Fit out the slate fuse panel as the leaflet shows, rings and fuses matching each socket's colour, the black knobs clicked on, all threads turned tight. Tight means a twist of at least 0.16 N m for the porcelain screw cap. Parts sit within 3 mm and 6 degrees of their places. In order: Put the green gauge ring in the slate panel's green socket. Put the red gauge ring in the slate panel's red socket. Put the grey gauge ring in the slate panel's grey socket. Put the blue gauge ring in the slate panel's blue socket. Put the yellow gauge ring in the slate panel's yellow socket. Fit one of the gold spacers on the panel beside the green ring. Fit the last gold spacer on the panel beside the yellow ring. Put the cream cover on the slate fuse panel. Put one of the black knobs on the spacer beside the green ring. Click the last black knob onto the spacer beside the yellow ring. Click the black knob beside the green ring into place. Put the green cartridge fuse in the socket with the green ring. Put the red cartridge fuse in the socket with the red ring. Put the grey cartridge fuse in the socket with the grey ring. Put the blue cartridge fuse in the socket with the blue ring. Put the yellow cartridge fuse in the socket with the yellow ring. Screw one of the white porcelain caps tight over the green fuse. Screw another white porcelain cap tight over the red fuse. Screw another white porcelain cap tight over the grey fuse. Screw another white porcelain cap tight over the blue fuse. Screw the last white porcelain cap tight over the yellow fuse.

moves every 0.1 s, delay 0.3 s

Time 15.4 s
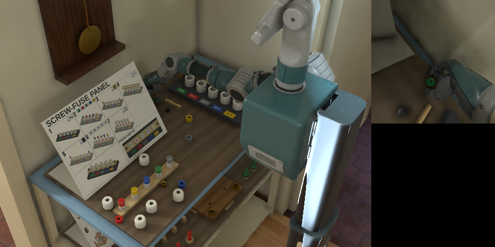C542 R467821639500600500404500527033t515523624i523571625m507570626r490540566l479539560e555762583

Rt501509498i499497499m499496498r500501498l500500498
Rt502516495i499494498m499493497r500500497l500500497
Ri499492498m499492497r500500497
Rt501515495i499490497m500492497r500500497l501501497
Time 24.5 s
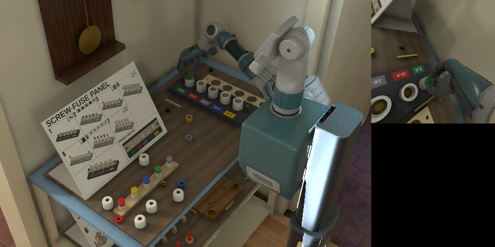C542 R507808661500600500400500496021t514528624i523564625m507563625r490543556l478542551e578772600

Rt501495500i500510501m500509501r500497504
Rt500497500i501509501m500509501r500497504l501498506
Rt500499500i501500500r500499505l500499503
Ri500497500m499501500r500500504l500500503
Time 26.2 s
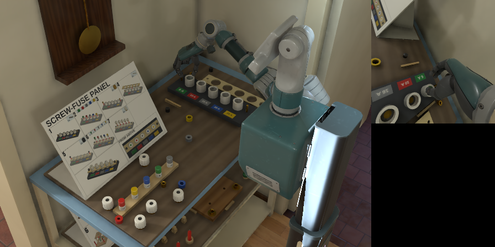C542 R503799650500600500400500496033t515523624i524571625m507571625r490540566l479539559e581776598

R482478446499498500500
R482480445499498500500t500499500m500501500
R482482445500498500500
R482484444500498500500
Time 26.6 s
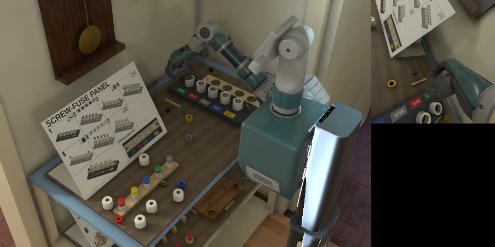C542 R496789629500600500400500493034t515522624i524571625m507571625r490540566l479539559e579780594

R482487444500498500500e479507488
R481489443499498499500i500501500e476507486
R481491443499498500500
R481493443500498500500t500499500m500501500
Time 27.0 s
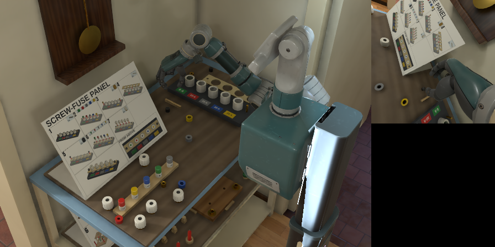C542 R489782607500600501400500491036t515522624i524572625m507572625r490540566l479539559e572783590

R481497443500498500500
R481499442500498500500i500501500
R481501442500497500500
R481503442e480500488
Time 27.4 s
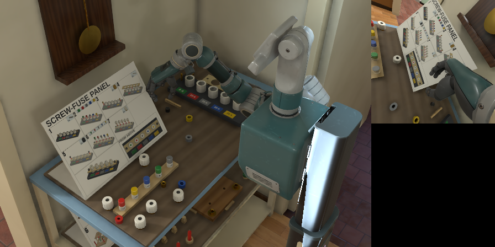C542 R480778582500600500401500488037t515521624i524572625m507573625r490540566l479539559e563786584

R481506442500498500500e484494495
R481508444500498500500e486488503
R481510444499498500500e485484506
R481513444499498500500e483482506
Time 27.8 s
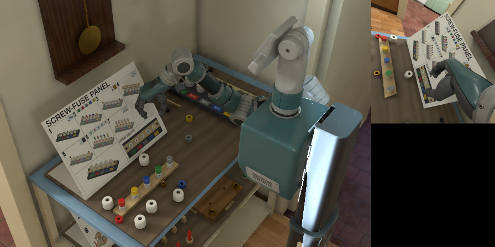C542 R473779562500600501401500485038t515521624i524573625m507573625r490540566l479539559e555786579

R482516444e481482502
R482518445499498501500e479491490
R482520446
R482522446500498500500
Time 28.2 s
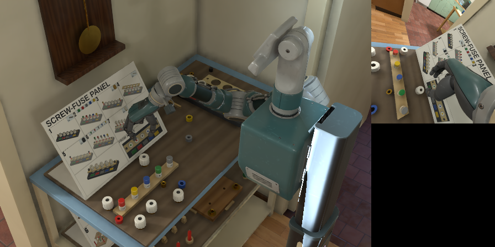C542 R466784539501600501402501482038t515521624i524573625m507573625r490540566l479539559e547779581

R482524446500498500500
R482525447e481505468
R483526448500499501500e480496476
R484527451500498501500e478485485
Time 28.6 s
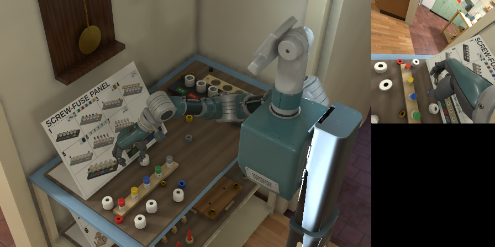C542 R458793515501600500402501480038t515521624i524573625m507573625r490540566l479539559e538780569

R486527458e479481490
R489526468e482482492
R494525481e489486498
R498523493e496491504
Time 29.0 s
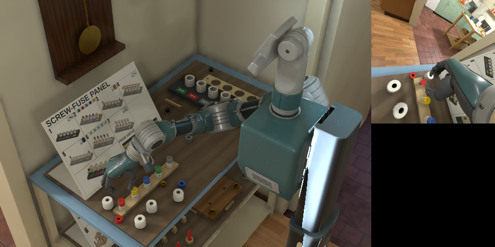C542 R452803497500600501403500477038t515521624i524573625m507573625r490540566l479539559e530776561

R501515500e500496505
hold
hold
hold
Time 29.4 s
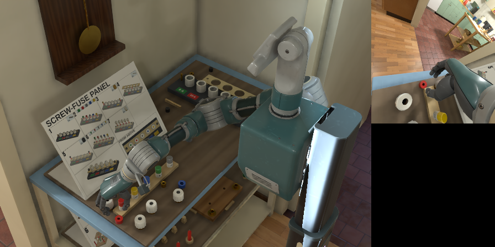C542 R450813491500600501403500477038t515521624i524573625m507573625r490540566l479539559e527772561

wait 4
R501500500
hold
R501500500
hold
hold
R502508498e499497502
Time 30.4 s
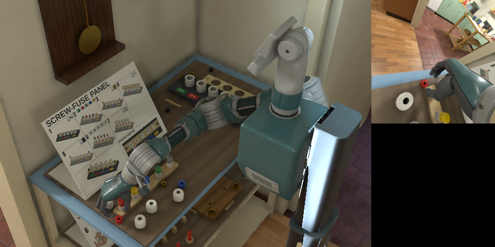C542 R450813491500600500403500477038t515521624i524573625m507573625r490540566l479539559e527772562

R503516497e498495503
R502520497e499498501
R501518498
R502515499
R501511500
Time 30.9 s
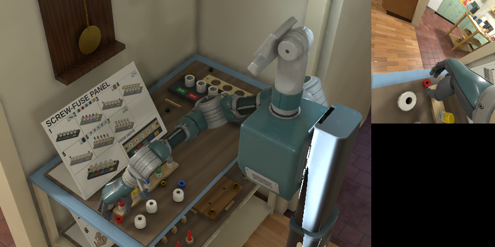C542 R450819490500600500403500477038t515521624i524573625m507573625r490540566l479539559e527771562

R501506500m500501500
Rt500499500
hold
Rt501499501m500501501
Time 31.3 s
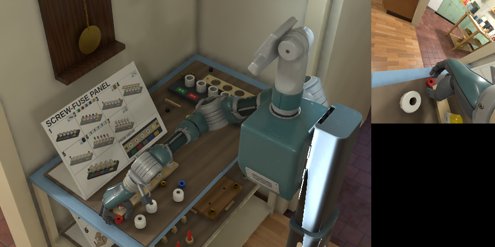C542 R451822490500600500403500477038t515520624i524573625m507573625r490540566l479539559e527772562

hold
R501502500
R502497500
R502495500t500505500i500495500m500495501
R501495500t500511500i500489500m500489500
Rt500512500i500488500m500488500
Rt500507498i500497499m500497498
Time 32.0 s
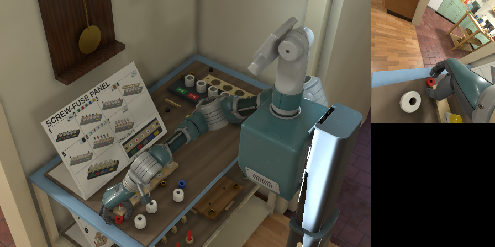C542 R451821490500600500403500477036t515521625i524572625m507573626r490540566l479539559e527772562

Rt501512496i499496498m499496497r500500497l501501498
Rt502517494i498493497m499494497
Rt502514496i498491498r500500497l501500497
Ri499490497r500500497l500500498
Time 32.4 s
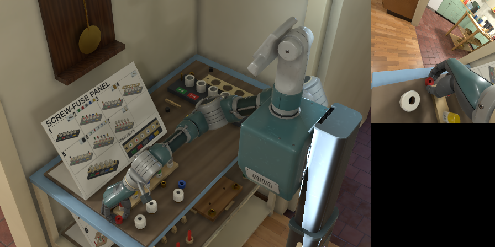C542 R451820490500600500403500477019t515531624i524566625m506564624r490540565l479539559e527772562

Rt501508498i499493498m500497499r500500497l500500498
Rr500500497l500500498
Rr500500497l500501498
R501498499l500501498
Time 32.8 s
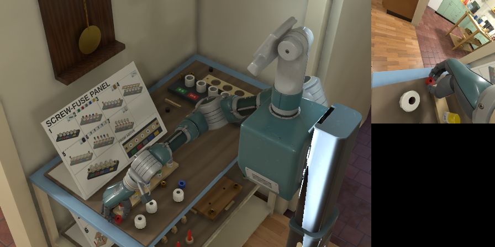C542 R451820490500600500403500477018t515531624i524565625m506562624r490540562l479540556e527772562

R501489499
R501478499r500501498l500501498
R501464502e492480508
R503457506500502500500e490468515
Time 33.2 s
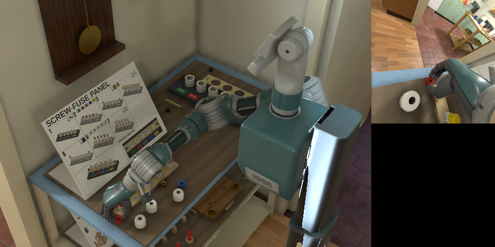C542 R451819490500600500403500477018t515531624i523565625m506562624r490540558l479541553e527772562

R510462523500507500500t501510497i499493498r499501499e499470526
R518474540500512499500l500500499e513483535
R523485553500515499500r500502499e524495539
R525491555500515500500t502512497i499492498e529499538
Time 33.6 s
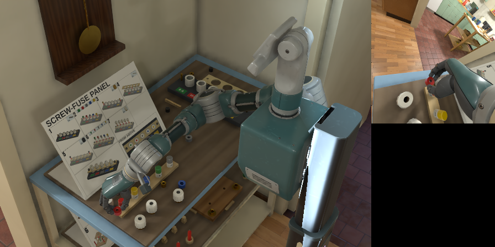C542 R452804494500600500402500481018t515531624i523565625m506562624r490541557l478542552e524762568

R525496555500516500500t502513496i499491498m500496499e532500536
R525498555501516500500t502514496e535506532
R524499555501516499500t502515496i499490497m500494498e537508529
R524500555500516499500i498489497e538505527
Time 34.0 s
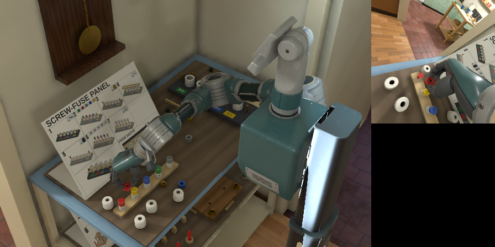C542 R461800515500600499400500502018t514531624i524565625m506562624r490543556l478542551e535760583

R524499555500516499500
R524499554501516500500
R524499554501516500500t502513496i499490497m500496499
R524499554501516500500t502510497i499492497m501498499e540494521
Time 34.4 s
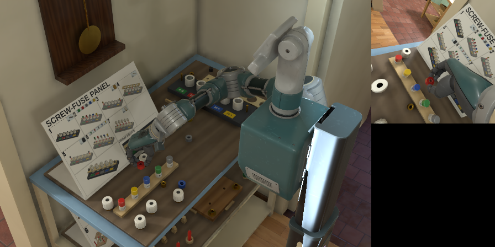C542 R470799535500600499402500521017t514531624i524565625m506562624r490543556l478542551e551762595

R524498554500515499500e540491520
R524498554500516499500i498492498e539490517
R524498554500516500500i499493498
R524499554501516500500
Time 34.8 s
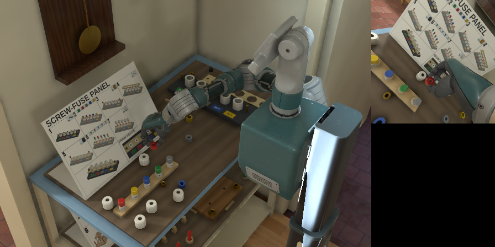C542 R479799558500600500409500542018t514531624i524565625m506562625r490543556l478542551e567760603

R524498554501516500500
R523498554501516499500
R523498554500516499500e533487507
R523498554500516500500
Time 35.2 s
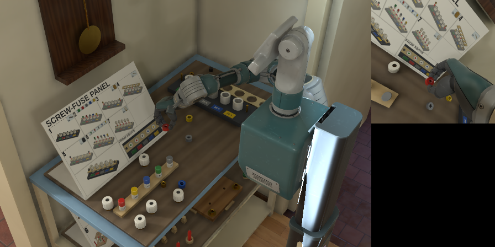C542 R489799580500600500421500561018t514531624i524565625m507562625r490543556l478542551e583757608

R524497554501516500500
R525498554501516500500t503511497i498492498
R524498554501516500500
R524498554500516500500
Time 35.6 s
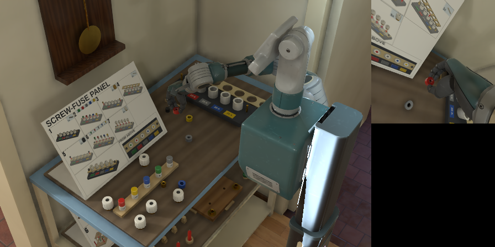C542 R499798605500600499438501579018t514531624i524565625m507562625r490543556l478542551e595753610

R523498554500515500500e517489501
R524499554501515500500
R523502554501516500500
R523506551501516500500
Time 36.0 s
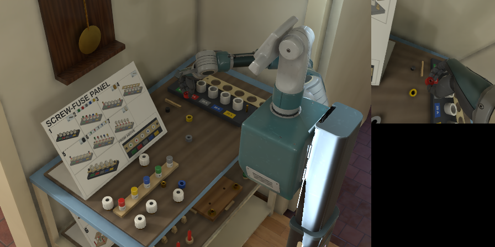C542 R508798628500600499457501590018t515531624i524565625m507562625r490543556l478542551e604749610

R518512541500512500500
R513515528501508500500t503513496i499490497m499496499
R506511513501504500500t503515496m499495499
R502504503t503513496m500496499
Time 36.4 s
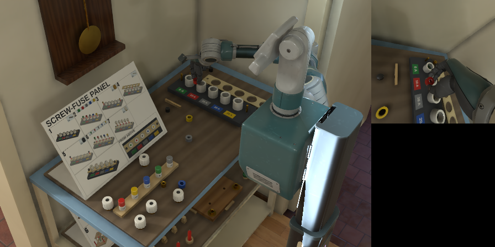C542 R517800649500600499476501597018t515531624i524565625m507562625r490543556l478542551e606748610

Rt503510497i498491497m500498499
hold
hold
Rt502511497m500499500
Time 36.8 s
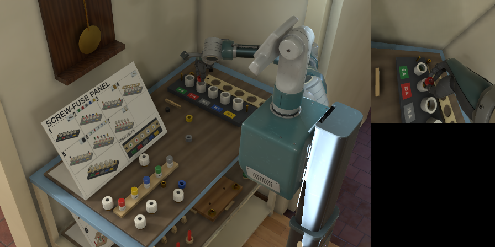C542 R519803652500600500480500598017t515531624i524565625m506561625r490543556l478542551e606749610

hold
hold
hold
hold
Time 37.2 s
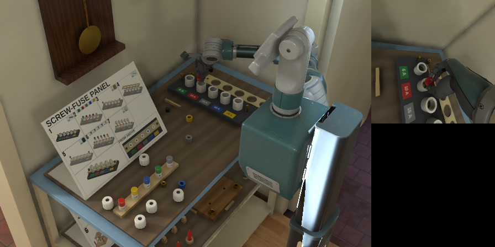C542 R519803652500600500480500598018t515531624i524565625m506562625r490543556l478542551e606749610

R500499498
hold
hold
R500499498
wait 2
R501502496
R502506494
R502506495
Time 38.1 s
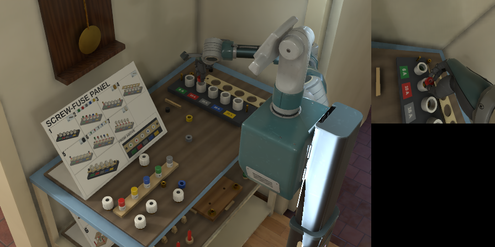C542 R518803652500600500480500598018t515531624i524565625m506562625r490543556l478542551e606749610

R502504498
R501503500
R501503501
R501503500
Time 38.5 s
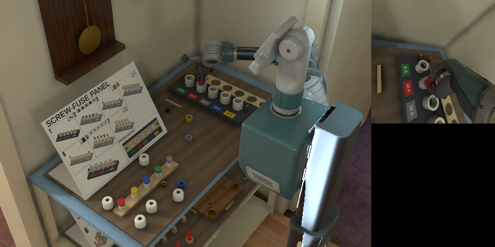C542 R519806651500600500479500598018t515531624i524565625m506562625r490543556l478542551e607750610

R501503500
hold
hold
hold
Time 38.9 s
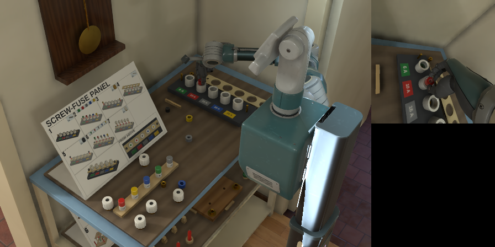C542 R519807651500600500480500598018t515531624i524565625m506562625r490543556l478542551e607750609

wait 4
Rt501505499i499496499m500499500
Rt500499500i500499500m500499500
Ri500501500m500501500
Rt500499500i500502500m500502500
Rt500499500i500502500m500503500
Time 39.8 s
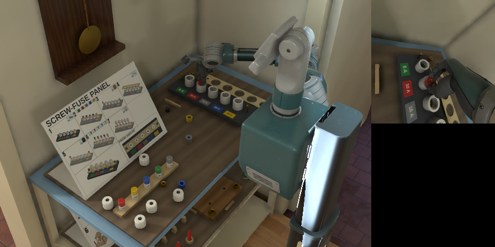C542 R519807651500600500480500598019t515530624i524565625m506562625r490543556l478542551e607750609

Rt500497500i500503500m500503500
Rt500495500i500504500m500507500r500499504l500499503
Ri500503500
Rr500498507l501498506
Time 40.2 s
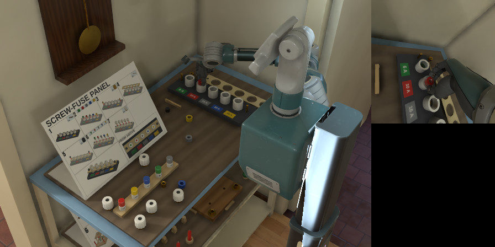C542 R519807651500600500480500598023t515528624i524567625m506564625r490543556l478542551e607750609

Rl501500503
Rt500499500r499500503l500500503
Rr500500502l500500502
Rr500500502
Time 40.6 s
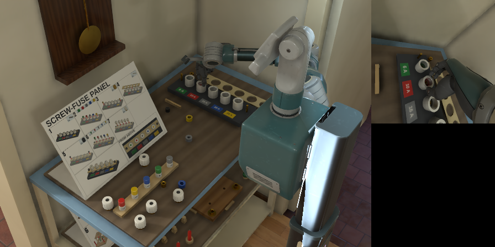C542 R519807651500600500480500598032t515524624i524571625m506571625r490541563l479540556e607750609

hold
Rr500500501l501500501
R500498498
R500490496
R498483490500499500500t501499500i500501500m500501500l500499501
R495482475500496500500
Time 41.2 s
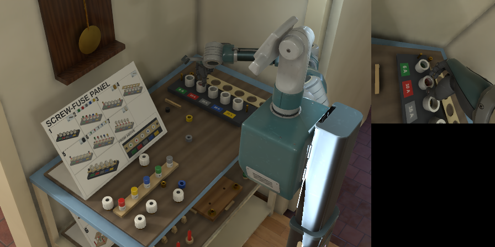C542 R519807651500600500480500598033t514523624i524571625m506571625r490541566l479540559e607750609

R492488459500493500500t500498500m500501500e504496500
R490494450500492500500t500499500e502498500
R489499447500491500500t500499500i500501500m500501500e498501500
R488503446500491500500
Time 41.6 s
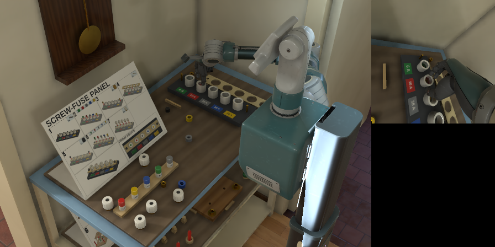C542 R517801640500600500473500596035t515522624i524572625m506572625r490541566l479539560e608749610

R488505446499491500500t500499500i500501500m500501500
R489506446499491499500
R490507446500491499500t500498500i500501500m500501500
R489508445500490500500t500499500
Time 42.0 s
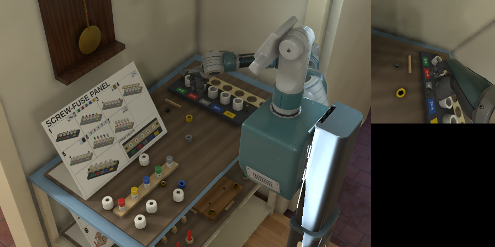C542 R513802622500600500463500593036t515521624i524573625m506573625r490541566l479539560e606751609

R489509446500491500500e482512498
R489511448500491500500e480513497
R490514451500492500500e479515496
R493518462499493500500
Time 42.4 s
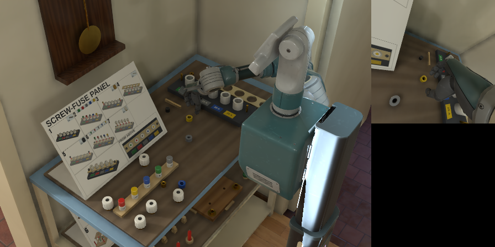C542 R509805600500600500452500588039t515520624i524574625m506573625r490541566l479539560e600756609

R496518475
R498512488500498500500
hold
R500500499
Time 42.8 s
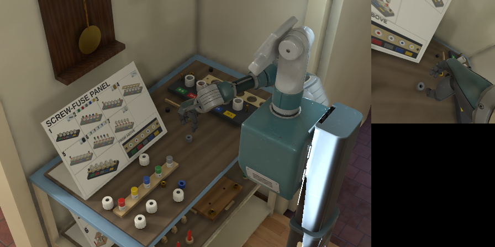C542 R506812584500600500444500583039t515520624i524574625m506573625r490541566l479539560e593762607

hold
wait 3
R500511498
R501521497
R501524496
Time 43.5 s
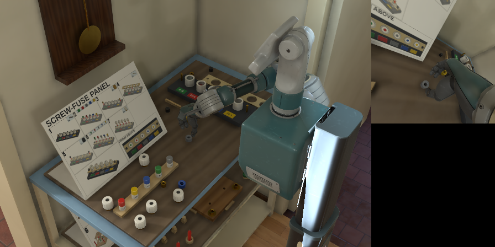C542 R506813584500600500443500582039t515520624i524574625m506573625r490541566l479539560e593763606

R500518497
R500511498
hold
hold
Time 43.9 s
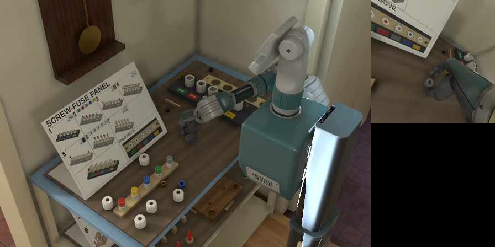C542 R506821583500600500443500582039t515520624i524574625m506573625r490541566l479539560e593766605

R500498499
R500495499t500502500i500498500m500498500
R500494499t500508500i500492500m500492500
Rt500511500i500488500m500488500
Rt500510500i500490500m500490500
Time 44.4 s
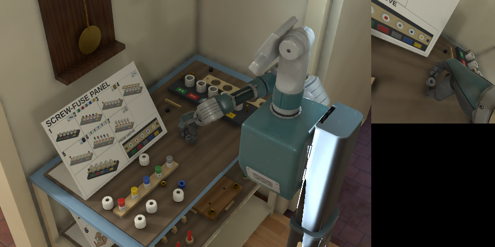C542 R506821583500600500443500582038t515520624i524573625m506573625r490541566l479539560e593766605

Rt501505499i499497499m500498499l500501499
Rt501511497i499496498m500497498r500500497l501500498
Rt502516495i499494498m500494497l501500497
Ri499493498r500500497l501500497
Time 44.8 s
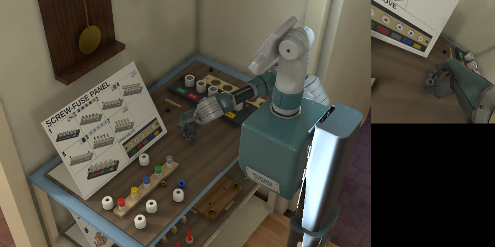C542 R506820583500600500443500582020t515529625i524563626m506563626r490541566l479539559e593766605

Ri499491498m500492497r500500497
Rt501514496r500500497l500500498
Rr500500497l500500498
Rr500500497l500501498
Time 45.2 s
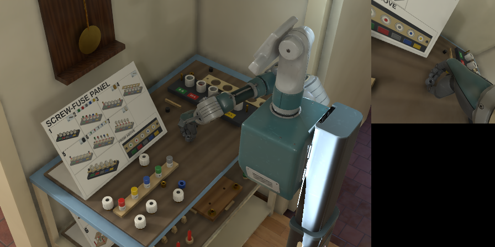C542 R506821583500600500443500582018t515531624i524564625m506563625r490540562l479539556e593766605

R500495499
R500486499r500501498l500501498
R503478505
R508474516500499500500e514479508
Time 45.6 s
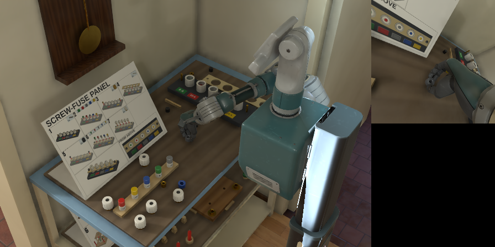C542 R506820583500600500443500582018t515531624i524563625m506563625r490540559l479540554e593766605

R513475529r499501499l500501499
R517477539500498500500
R520481544500498500500
R521484547500498500500t501515495r500501499
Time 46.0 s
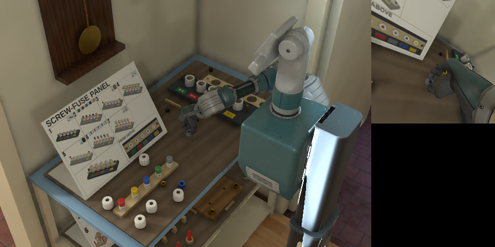C542 R509811590500600500443500582017t515531624i524563625m506563625r490541557l478541552e598759608

R520486548500498500500
R520487548500497500500
R521488548
R521489548500498500500
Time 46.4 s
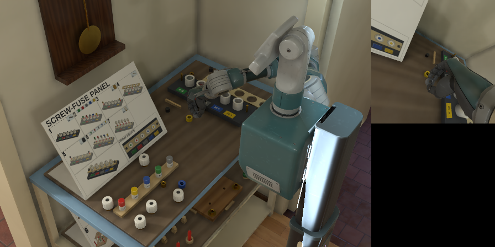C542 R517805609500600500440500580017t515531624i524563625m506563625r490542556l478541551e613749608

R521491548500498500500
R521494548501497501500
R519500542
R514508530
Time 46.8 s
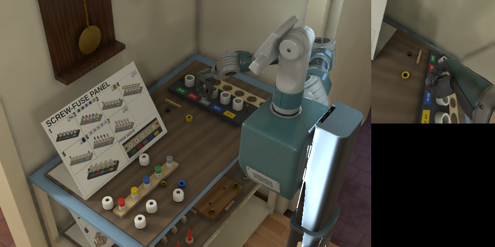C542 R524801626500600499438501578017t515531624i524563625m506563625r490543556l478541551e624742606

R508510517500499500500
hold
hold
hold
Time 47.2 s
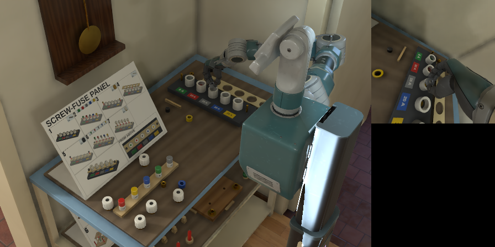C542 R530802642500600500436500577017t515531624i524563625m506563625r490543556l478541551e627740605

hold
hold
hold
hold
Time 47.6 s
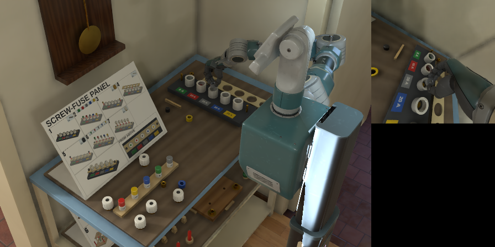C542 R531803643500600500435500576017t515531624i524563625m506563625r490543556l478541551e628740605

R500504496
R500507495
R500508496
R500504499
R500503500e498499501
R500503501e498499501
